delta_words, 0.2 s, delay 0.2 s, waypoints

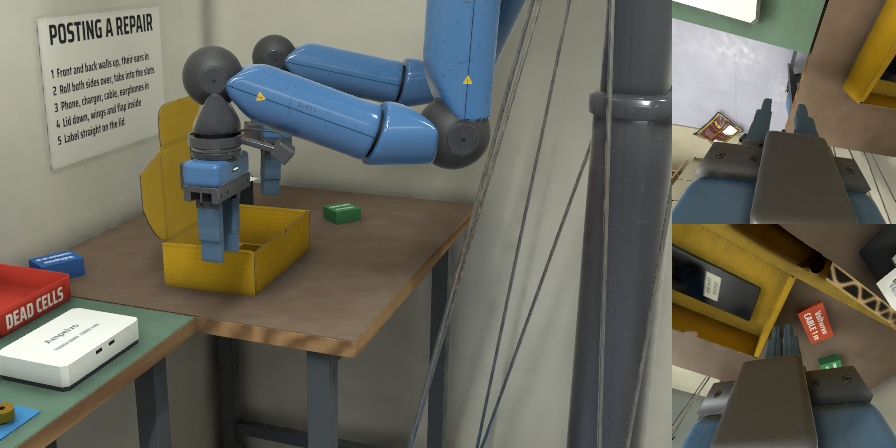R -117 391 1495, -6 100 -2, -30 1 95, 5. L -153 370 1104, 0 100 0, 32 0 95, 35. Base. Camera 492, 0 29 96, 100 0 0

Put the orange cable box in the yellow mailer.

R right 11 down 18 away 65 tipaway 2 ccw 17 tipright 3 open 63 L up 1 away 1 tipaway 0 B500500500
